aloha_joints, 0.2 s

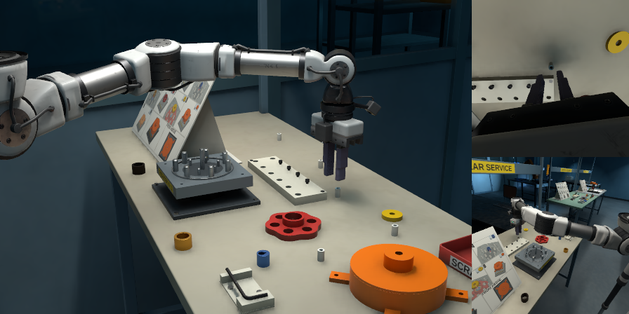R joints -32 97 97 65 -100 -88 -42, 883 -3 58, -1 0 -100, 16 -99 0, 26. Torso joints 622. Base. Camera 266 -966 490, 36 87 -33, 92 -39 -3
[-0.556, 1.696, 1.685, 1.129, -1.738, -1.534, -0.726, 0.23, 0.622, 0.000, 0.000, 0.000]

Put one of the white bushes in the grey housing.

[-0.530, 1.684, 1.688, 1.087, -1.725, -1.526, -0.711, 0.23, 0.622, 0.000, 0.000, 0.000]
